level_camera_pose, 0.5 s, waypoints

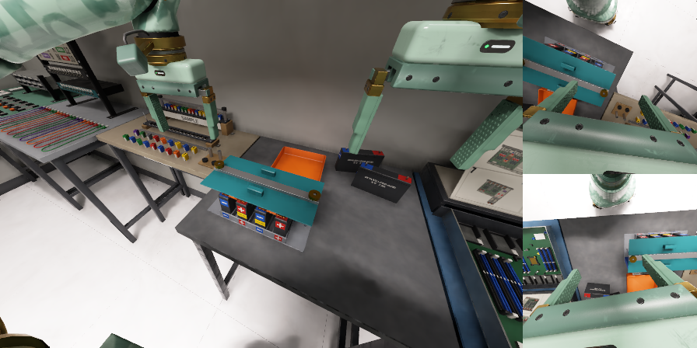R 183 121 184, 0 100 0, -96 0 27, 110. L -153 168 335, 0 100 0, -96 0 27, 110. Base. Head 16 41. Camera 470, 0 66 75, 100 0 0
R546530296500600500404500527110 L462542334500600500404500527110 B500500500 E500500

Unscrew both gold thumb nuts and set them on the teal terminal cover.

B556517517
